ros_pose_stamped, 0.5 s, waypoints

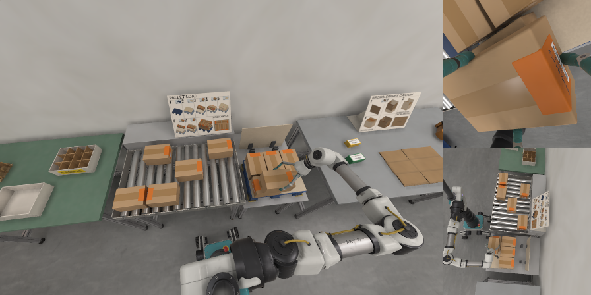R 368 -463 123, 4 39 -92, -91 -37 -20, 129, tips 0 -71 200, 60 37 201, -61 36 200. Base. Head -12 57. Camera 77 -27 1066, 53 -11 -84, -21 -98 -1
pose: {position: {x: 0.3676, y: -0.4631, z: 0.1227}, orientation: {x: -0.824, y: 0.529, z: 0.092, w: 0.181}}
gripper: {position: 0.1288}
thumb: {thumb_x: 0.0000, thumb_y: -0.0712, thumb_z: 0.1996}
index: {index_x: 0.0595, index_y: 0.0366, index_z: 0.2010}
middle: {middle_x: -0.0613, middle_y: 0.0364, middle_z: 0.2002}
base: {forward: 0.0000, left: 0.0000, turn_left: 0.000}
head: {pan: -0.209, tilt: 0.993}

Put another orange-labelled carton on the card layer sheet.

pose: {position: {x: 0.3517, y: -0.5998, z: 0.1218}, orientation: {x: -0.822, y: 0.534, z: 0.090, w: 0.177}}
gripper: {position: 0.1143}
thumb: {thumb_x: 0.0000, thumb_y: -0.0372, thumb_z: 0.1990}
index: {index_x: 0.0175, index_y: 0.0096, index_z: 0.1980}
middle: {middle_x: -0.0178, middle_y: 0.0038, middle_z: 0.1954}
base: {forward: 0.0000, left: -0.0001, turn_left: 0.000}
